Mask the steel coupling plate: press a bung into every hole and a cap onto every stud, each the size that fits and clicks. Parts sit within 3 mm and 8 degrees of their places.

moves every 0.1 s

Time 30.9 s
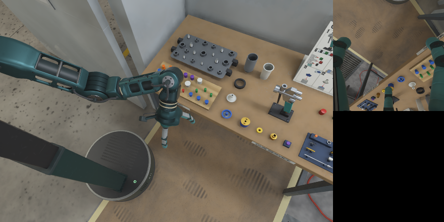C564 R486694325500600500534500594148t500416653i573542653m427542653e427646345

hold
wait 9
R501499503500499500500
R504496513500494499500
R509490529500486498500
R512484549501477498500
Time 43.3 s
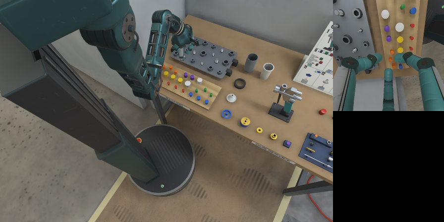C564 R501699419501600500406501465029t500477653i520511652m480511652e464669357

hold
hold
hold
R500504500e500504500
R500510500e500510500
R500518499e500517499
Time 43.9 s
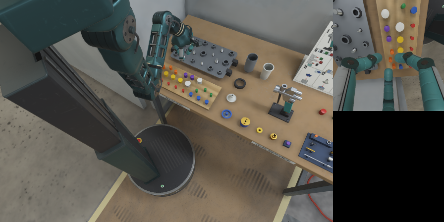C564 R501701419501600500406500465029t500477653i520511652m480511652e464671357

R500523500e500521499
R500527500e499522498
R500524500e500521499
R500521500e500521500
R500521500e500522500
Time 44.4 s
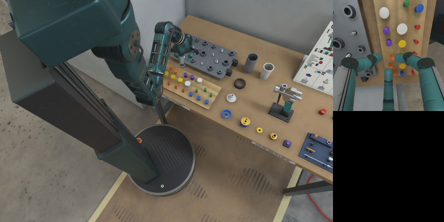C564 R501714419500600500406500465029t500477653i520511652m480511652e464682356

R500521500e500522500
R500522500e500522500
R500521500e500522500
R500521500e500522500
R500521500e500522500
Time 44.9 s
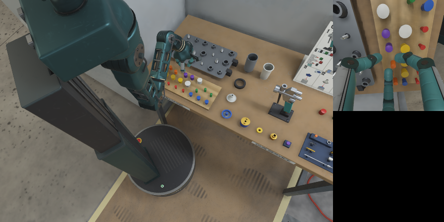C564 R501725419501600500406500465029t500477653i520511652m480511652e464694356

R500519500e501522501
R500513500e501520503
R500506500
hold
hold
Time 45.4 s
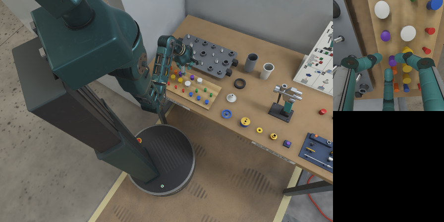C564 R501731419501600500406501465029t500477653i520511652m480511652e464701357

hold
hold
R500500500500504500500
R498500501500508500500
R496500502500510500500
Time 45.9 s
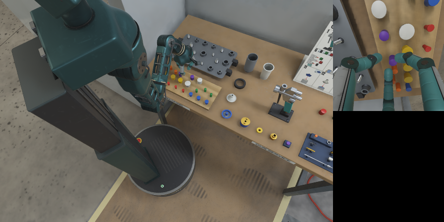C564 R501731419501600500404500472029t500477653i520511652m480511652e464701358

R495501502500512500500
R493501502500513500500
R492501502500514500500
R493501503500514500500
R493501503500514501500
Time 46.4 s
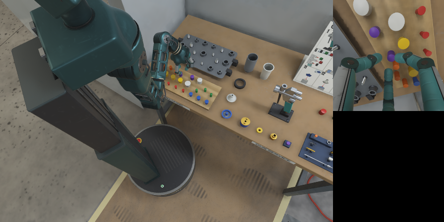C564 R497731420501600500400501496029t500477653i520511652m480511652e464701361

R494501502500513501500
R495501502500512500500
R496501501500511500500
R497501501500509500500
R498500501500505500500
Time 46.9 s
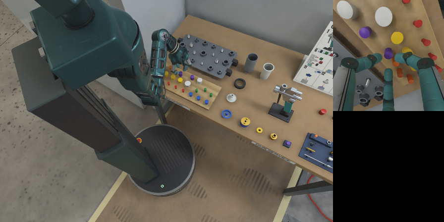C564 R495732421500600500401500515029t500477653i520511652m480511652e464700364

R499500500500502500500
hold
hold
R501510500
R502519500
